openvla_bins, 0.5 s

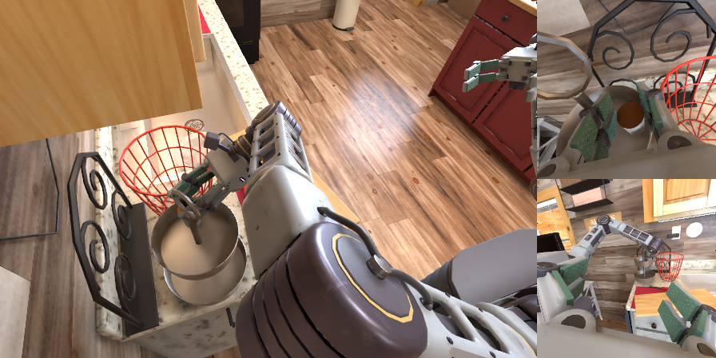R 484 -199 630, -82 49 -31, -52 -38 76, 112. L -161 48 584, -76 64 8, -54 -70 48, 42. Camera 742, 4 -59 -81

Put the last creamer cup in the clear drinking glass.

128 128 128 128 128 128 255 140 116 121 127 131 130 85
